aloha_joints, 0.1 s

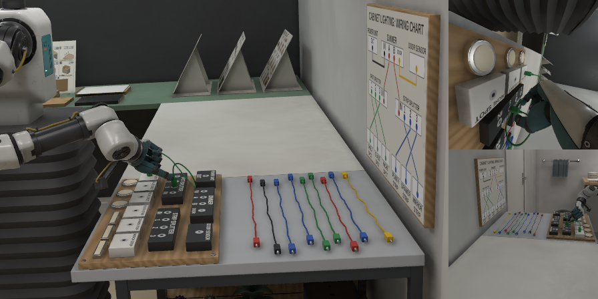R joints -10 52 125 95 -56 -118, 400 -207 892, 72 34 -60, -44 90 -2, 11, tips 15 28 124, 15 66 125, 7 42 71, -9 40 64, -21 39 57. Torso joints 345. Base. Camera 602 -1778 1363, -3 97 -25, 100 2 -6
[-0.170, 0.910, 2.187, 1.664, -0.983, -2.062, 0.11, 0.015, 0.028, 0.124, 0.015, 0.066, 0.125, 0.007, 0.042, 0.071, -0.009, 0.040, 0.064, -0.021, 0.039, 0.057, 0.345, 0.000, 0.000, 0.000]

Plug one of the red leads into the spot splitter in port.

[-0.191, 1.131, 2.292, 1.711, -0.838, -1.893, 0.11, 0.014, 0.029, 0.124, 0.015, 0.065, 0.125, 0.007, 0.043, 0.073, -0.009, 0.039, 0.065, -0.021, 0.039, 0.059, 0.346, 0.000, 0.000, 0.000]
